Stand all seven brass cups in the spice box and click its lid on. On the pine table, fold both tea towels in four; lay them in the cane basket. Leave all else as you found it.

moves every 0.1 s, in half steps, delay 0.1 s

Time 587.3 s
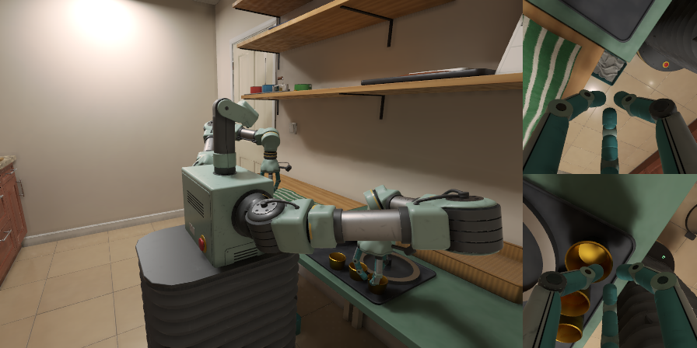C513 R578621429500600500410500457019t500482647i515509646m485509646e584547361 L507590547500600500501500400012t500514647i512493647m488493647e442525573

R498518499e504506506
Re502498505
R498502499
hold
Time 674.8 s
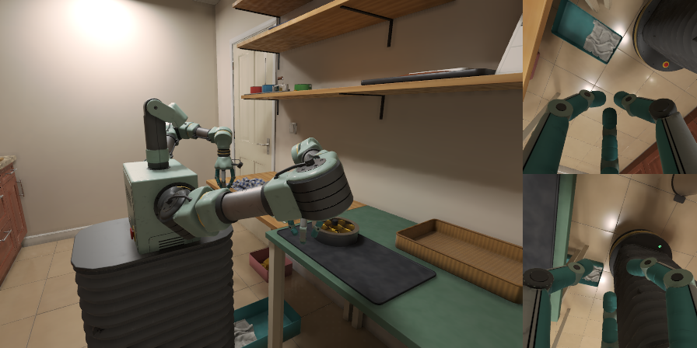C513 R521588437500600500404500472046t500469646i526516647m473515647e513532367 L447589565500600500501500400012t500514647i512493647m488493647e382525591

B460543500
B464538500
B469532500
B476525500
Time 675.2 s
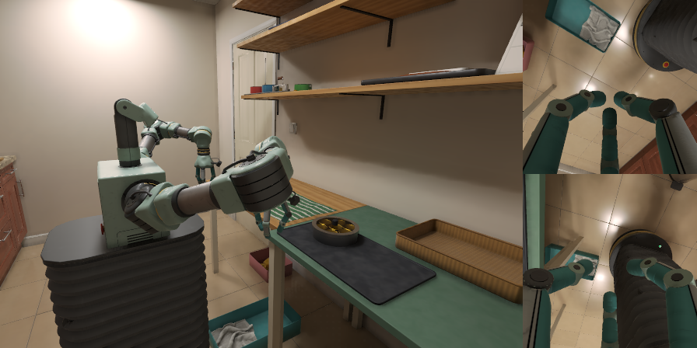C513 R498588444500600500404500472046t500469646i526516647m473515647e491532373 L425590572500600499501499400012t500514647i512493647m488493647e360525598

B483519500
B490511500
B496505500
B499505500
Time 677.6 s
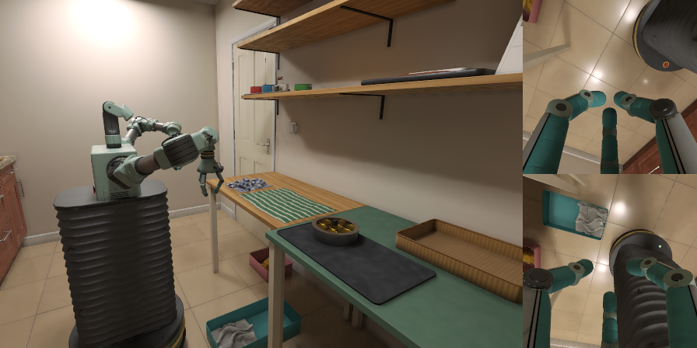C513 R436588546500600500404500473046t500469646i526516647m473515647e429532475 L363590674500600500501500400012t500514647i512493647m488493647e298525700

B501549499
B501544499
B501537500
B500530500
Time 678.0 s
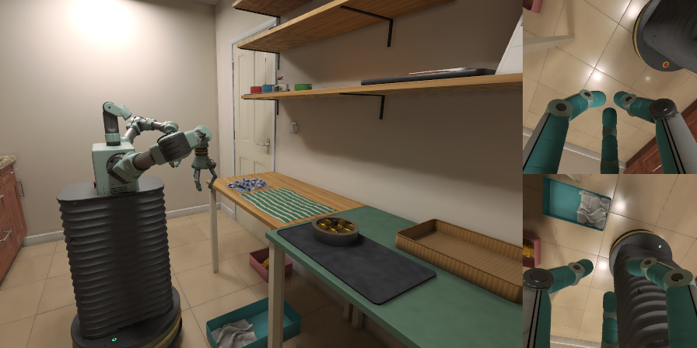C513 R427588562500600500404500473046t500469646i526516647m473515647e419532492 L354590691500600499501499400012t500514647i512493647m488493647e290525717

B500522500
B500515500
B501507500
B503503500
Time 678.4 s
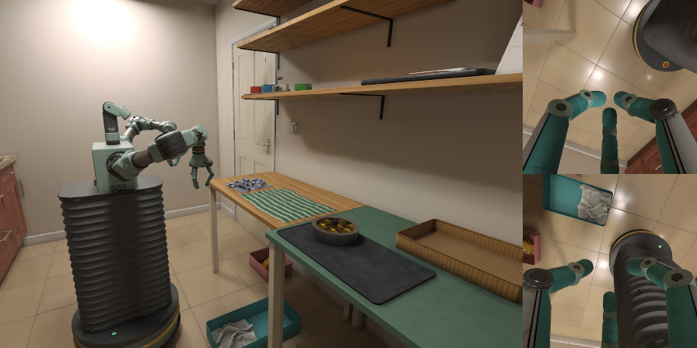C513 R424588568500600500404500473046t500469646i526516647m473515647e416532498 L351590697500600500501500400012t500514647i512493647m488493647e286525723

B510504500
B519509500
B528514500
B535518500
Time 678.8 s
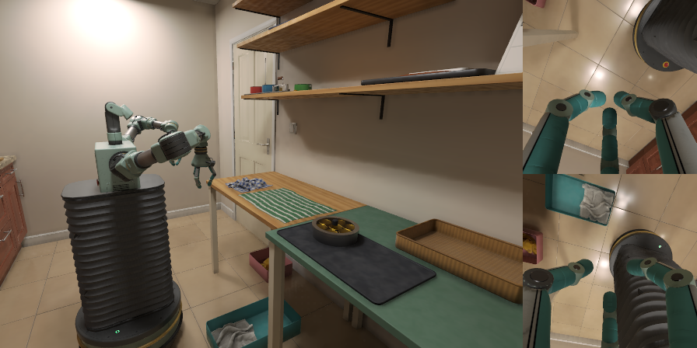C513 R429588573500600501404500473046t500469646i526516647m473515647e421532505 L356589702500600500501500400012t500514647i512493647m488493647e291525729

B542522500
B548524500
B553526499
B555527499
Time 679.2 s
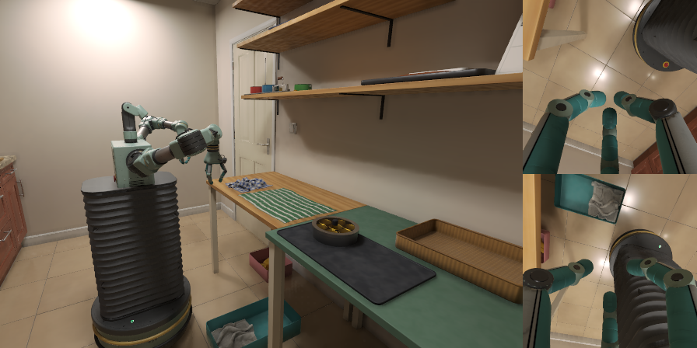C513 R441588593500600500404500473046t500469646i526516647m473515647e433532523 L368590722500600500501500400012t500514647i512493647m488493647e303525748

B557528500
B557529500
B555528500
B552526500
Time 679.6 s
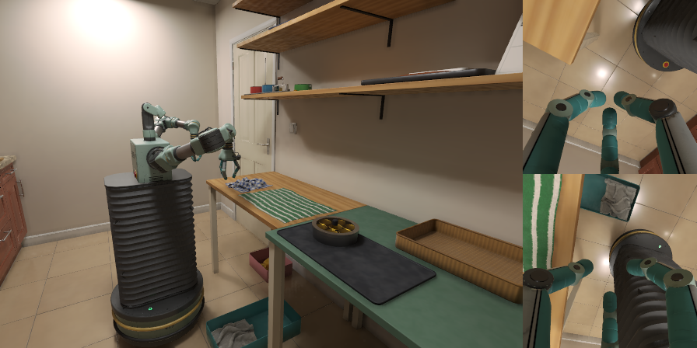C513 R456588616500600500404500473046t500469646i526516647m473515647e448532546 L384590745500600500501500400012t500514647i512493647m488493647e318525771

B548524500
B542521500
B535518500
B528514500
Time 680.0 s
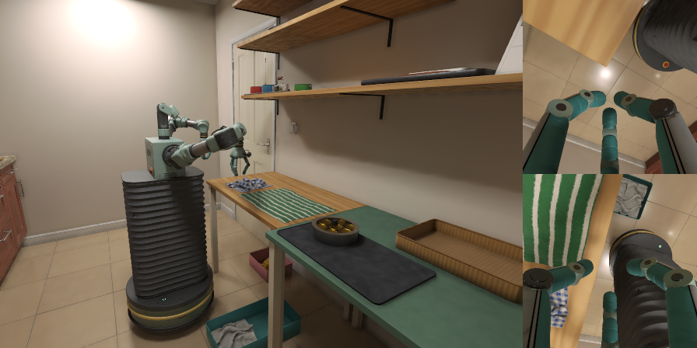C513 R468588633500600500404500473046t500469646i526516647m473515647e459532563 L395590762500600499501499400012t500514647i512493647m488493647e329525788

B520510500
B510505500
hold
hold
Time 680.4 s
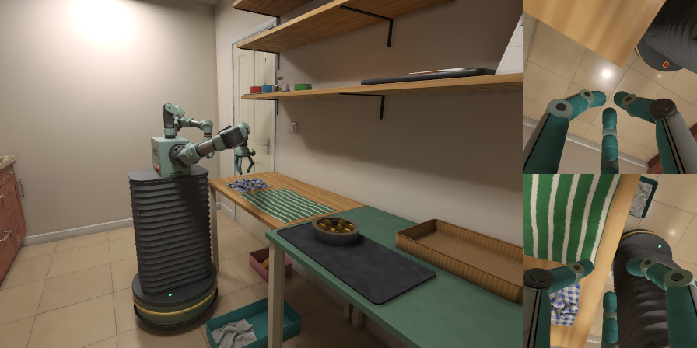C513 R471588638500600500404500473046t500469646i526516647m473515647e462532568 L398590767500600499501499400012t500514647i512493647m488493647e333525793

hold
hold
hold
hold
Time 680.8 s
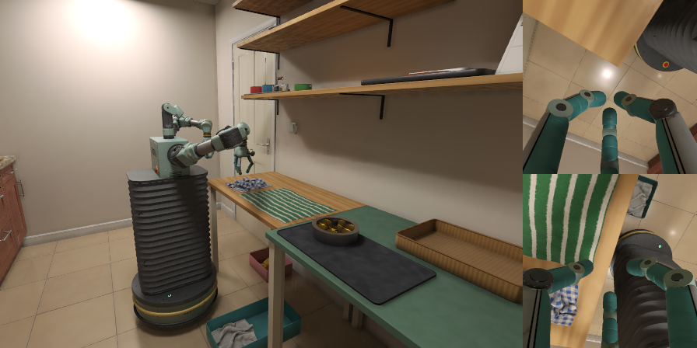C513 R471588638500600500404500473046t500469646i526516647m473515647e463532568 L398590766500600500501500400012t500514647i512493647m488493647e333525793

hold
hold
hold
hold
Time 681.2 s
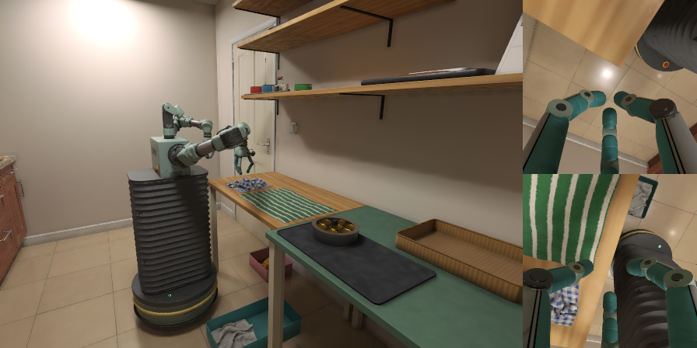C513 R471588638500600500404500473046t500469646i526516647m473515647e463532568 L398590766500600500501500400012t500514647i512493647m488493647e333525793

hold
R498500503 L502500497500496500500t500504500i503498500m497498500
R498502508 L506500494500490500500t500512500i510494500m489494500
R497504514 L510502490500482500500t500516500i514492500m486492500
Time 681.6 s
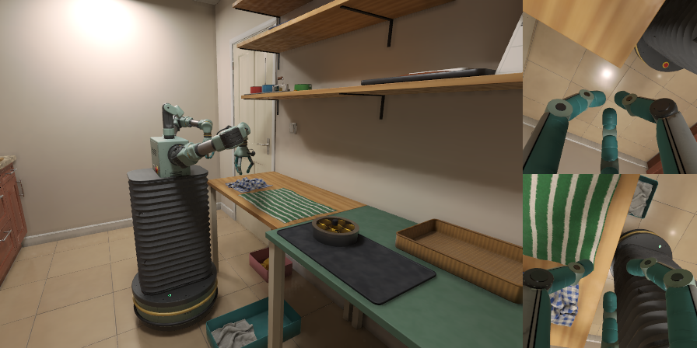C513 R471588638500600500404500473046t500469646i526516647m473515647e463532568 L399590766500600500503500400019t500518647i515492647m485491647e334525793

R498506520 L515504486500474500500t500512500
R497508526 L520508481500466500500
R497510530 L524508479500460500500
R496512535 L527510476500458500500m499500500
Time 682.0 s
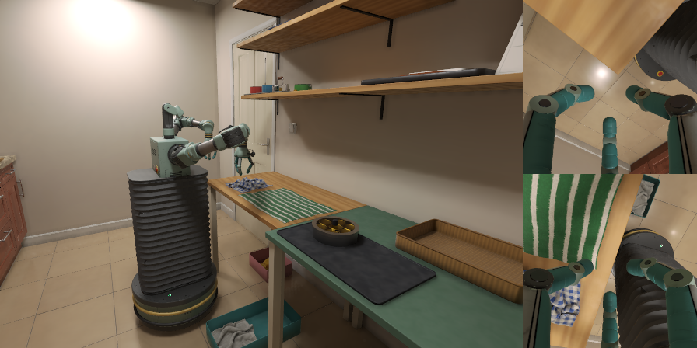C513 R471590643500600500404500473046t500469646i526516647m473515647e465531572 L402591763500600500521500402044t500530647i526485647m474485647e339525793

R498512536 L527510476500456500500
R496512535 L527510476501456498500
R496512535 L527510476501456498500
R496512535 L528510475501456498500
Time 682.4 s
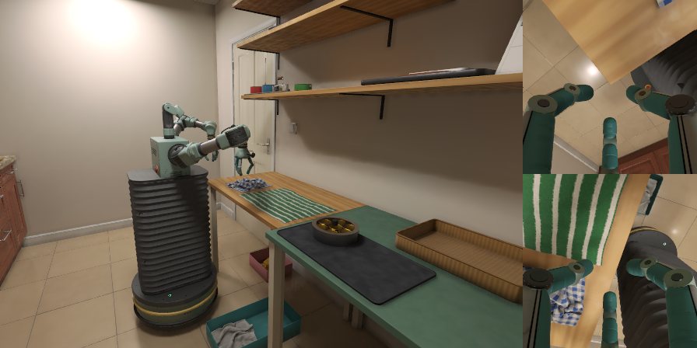C513 R471593649500600500404500473046t500469646i526516647m473515647e468531578 L407593760500600500546500411045t500530647i527485647m474485647e346524792

R496514535 L527508476498456499500
R498514536 L527510476498456499500e542496492
R498512536500502500500 L527508476498456499500
R498512536 L527510476500456500500
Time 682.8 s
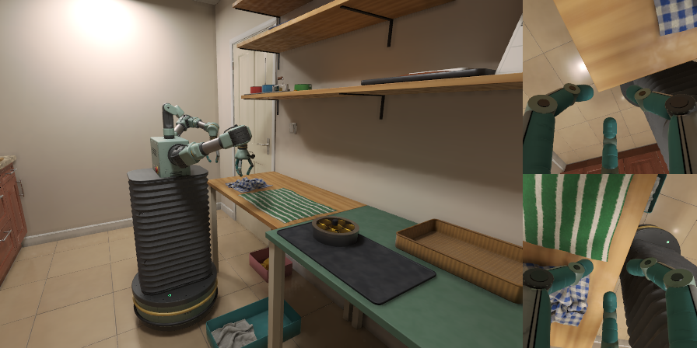C513 R470595655500600500404500473046t500469646i526516647m473515647e471531585 L413595756500600500568500427045t500530647i527485647m474485647e353523791

R496512535 L527510476500456500500
R496512535 L527510476500456500500
R496512535 L527510476500456500500
R496512535 L527508476500456500500
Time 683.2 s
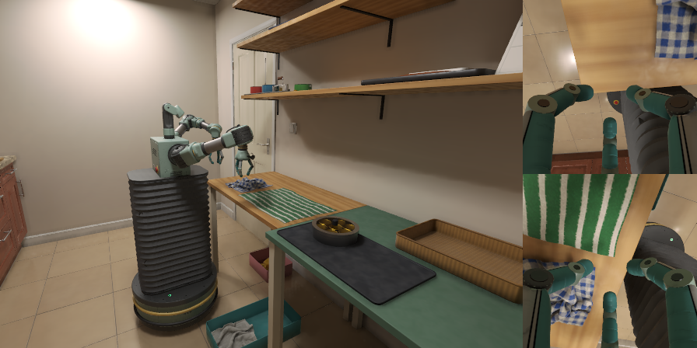C513 R470598662500600500403500474046t500469646i526516647m473515647e473531592 L418598752500600500585500447045t500530647i527485647m474485647e360524789

R496512535 L527510476500456500500
R496512535 L527510476500454500500
R498512536 L527510476501456498500
R498512536 L527510476501456498500
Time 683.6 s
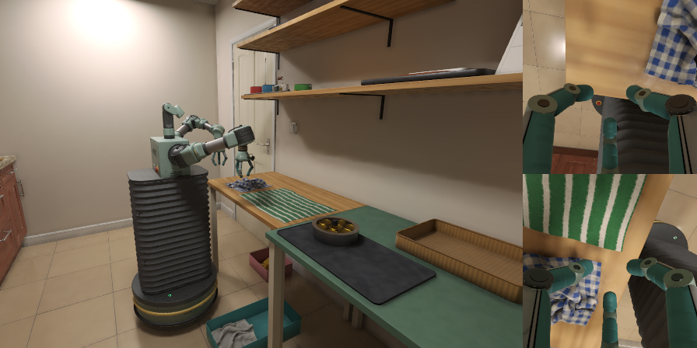C513 R470600668500600500403500474046t500469646i526516647m473515647e475532598 L423600748499600500596500472045t500530647i527485647m474485647e367525788

R496512535 L528508475501456498500
R496512535 L527510476500456500500
R496512535 L527510476500456500500
R497514533 L527510476498456499500
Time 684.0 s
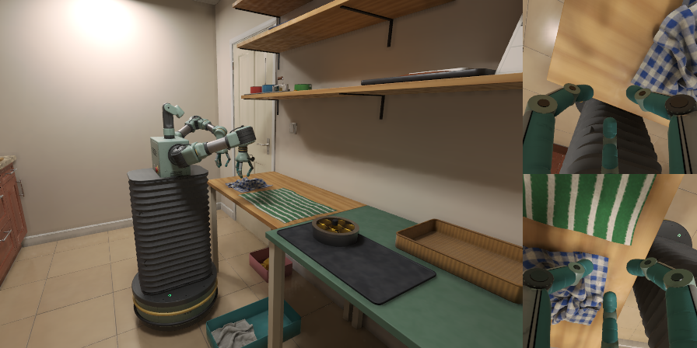C513 R470603674500600500403500474046t500469646i526516647m473515647e477533605 L428602744500600500600500498045t500530647i527485647m474485647e374526785

R497514533501502498500 L528510475498456499500
R496516532 L527508476500456500500
R496518532 L527510476500456500500e539504481
R495520529 L526508475500456500500
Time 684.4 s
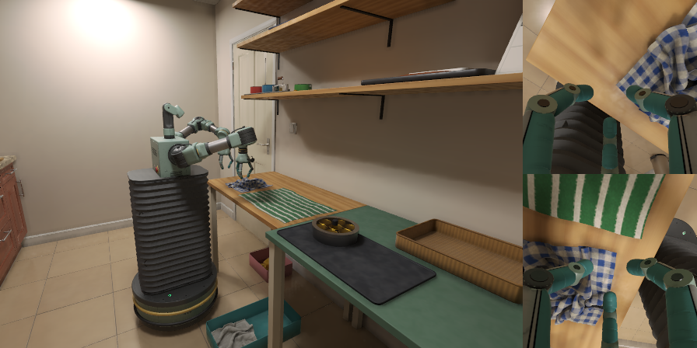C513 R470606680500600500403500475046t500469646i526516647m473515647e478535611 L433604740500600500597500524045t500530647i527485647m474485647e380527783

R496522528 L527510476500454500500
R493524524 L528518475500456500500
R493526524e503512532 L528526475501456498500
R494524522 L527532474501460498500
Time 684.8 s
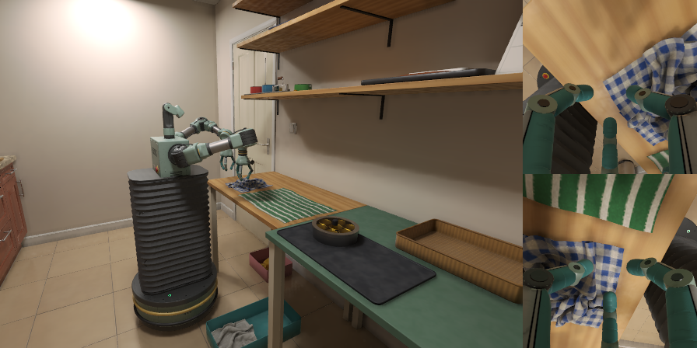C513 R469611685500600500403500475046t500469646i526516647m473515647e479537616 L438607736500600500587500549045t500530647i527485647m474485647e387529779

R494522519 L526536475501464498500
R494518515 L522534478500470500500
R496516511 L518530480500474500500
R495512509 L513524485498480499500
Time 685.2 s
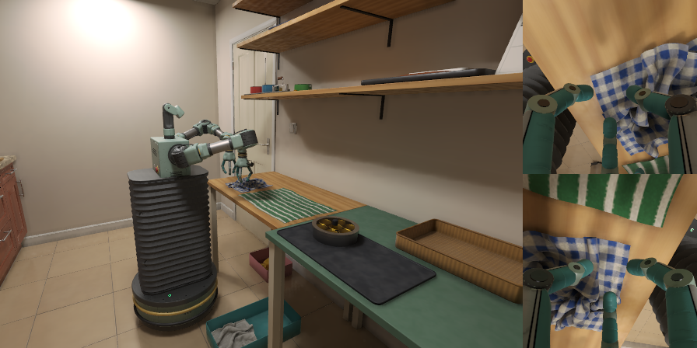C513 R468615688500600500403500475046t500469646i526516647m473515647e479539620 L443613732500600500575500566045t500530647i527485647m474485647e393534776

R496508507 L509516489498486499500
L504508493500492500500
hold
L498500499
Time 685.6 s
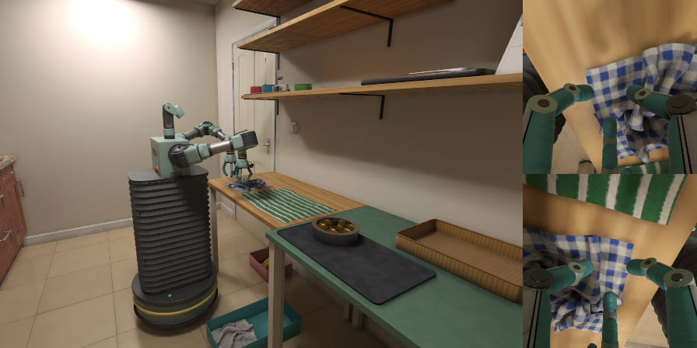C513 R468616689500600500403500475046t500469646i526516647m473515647e479540621 L444616730500600500571500571045t500530647i527485647m474485647e395535776

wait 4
L497498501
hold
hold
R495504497t500502499i498498499m503499499 L496502500t500498499i497502499m503501499
R490510494t500508497i490494496m510494496 L492510498t500494498i492504497m507504497
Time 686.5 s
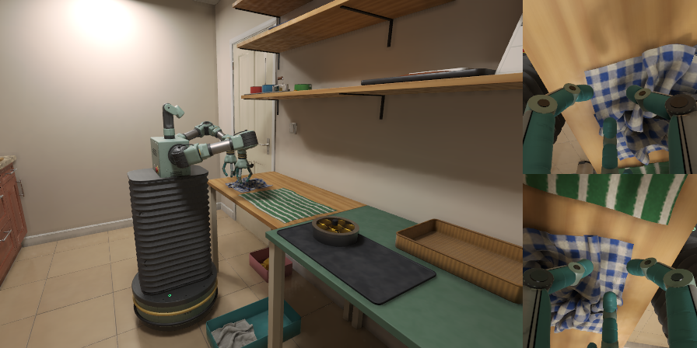C513 R468616689500600500403500475045t500469646i526516647m473515647e479540621 L444616731500600500571500571045t500530647i526485647m474485647e395536776

R484520488t500502499i498498499m503498499 L491520495t500498499i497501499m502501499
R480528486t500507498i490494497m510494497 L488526493t500495499i494503498m506503498
R477532484t500499502i503502502m497502502 L489528491499500497500t500501501i502499501m499499501
R478534485t500502500i496498499m504498499 L488530493t500498500i497502500m502501500
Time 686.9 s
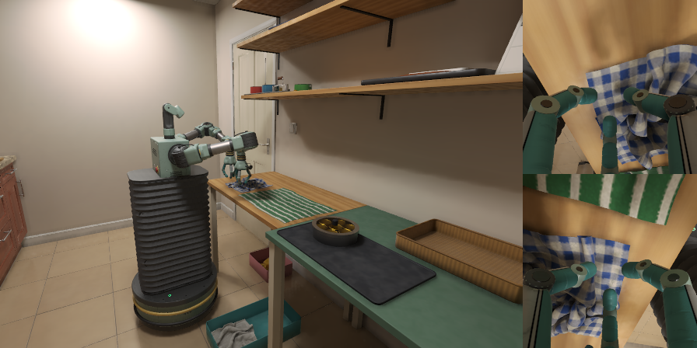C513 R466620687500600500403500475030t500475644i519511644m481511644e480543620 L443620730499600500571500571033t500526645i521488645m479487645e395538776

R483536490499500502500t500497502i505503502m495503502 L488532493t500502501i503499502m497499502
R493534496 L490532494i502499501
R505532503i504502502 L497530498m498499501
R514526508m498501501 L500528500
